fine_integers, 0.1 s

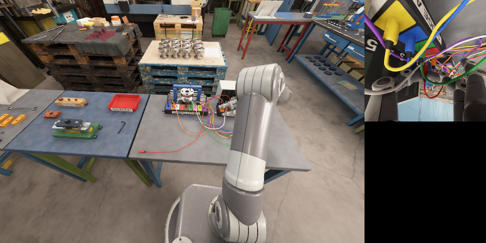R 687 -56 100, 38 69 -62, -87 49 0, 7, tips 0 -16 159, 30 94 176, 0 14 161, -30 95 176. Base. Camera 16 167 676, 63 9 -77, 14 -99 0
68694,-5625,10044,-11600,19850,5667,658,0,-1618,15852,3035,9417,17649,0,1370,16117,-3034,9464,17610,0,0,0

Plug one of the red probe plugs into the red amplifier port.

67975,-5711,9385,-12869,19257,6280,0,0,714,14171,3034,9421,17645,0,-2333,13112,-3034,9397,17588,-8,1,3
